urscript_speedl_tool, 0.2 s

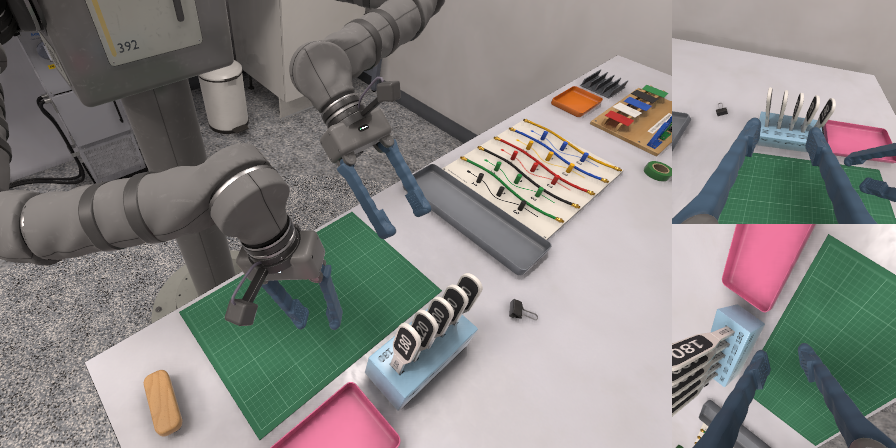R -2 524 288, 33 94 -6, -93 34 16, 38. L 121 422 400, 52 55 -65, -77 -1 -63, 60. Camera 650, 4 74 67, 100 -5 0

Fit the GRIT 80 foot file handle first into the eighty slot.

halt
